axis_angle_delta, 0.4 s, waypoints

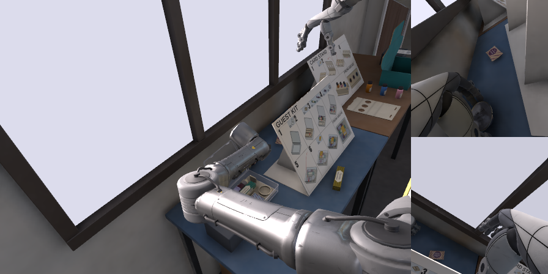R 576 -382 420, 0 0 -100, 100 0 0, 104, tips 9 -10 133, 25 112 135, 7 113 135, -11 113 131. L 669 -116 27, 5 4 -100, -56 83 0, 60, tips 12 -13 134, 26 -89 136, 7 -89 135, -11 -43 71. Base. Camera 86 486 780, 67 -45 -59, -64 -75 -15

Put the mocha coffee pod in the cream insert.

right position: 0.0 0.0 0.0; rotation: -0.16 -0.99 0.02 0.1
left position: 0.0 0.0 -0.7; rotation: -0.31 -0.93 -0.18 0.1; gripper: 5.9; thumb: 0.0 -0.1 0.0; index: 0.0 0.1 0.0; middle: 0.0 0.1 0.0; ring: 0.0 0.0 0.0
